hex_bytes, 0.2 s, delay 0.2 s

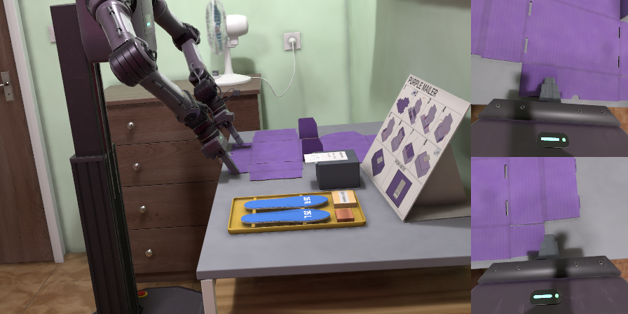R -53 552 1702, 50 87 -4, -6 -1 -100, 0. L -35 541 1991, 49 85 -17, -5 -17 -98, 0. Base. Camera 567, -3 29 96, 100 9 0

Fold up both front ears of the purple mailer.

85B7DF765800800800FFF803800804800800800FF6800800800
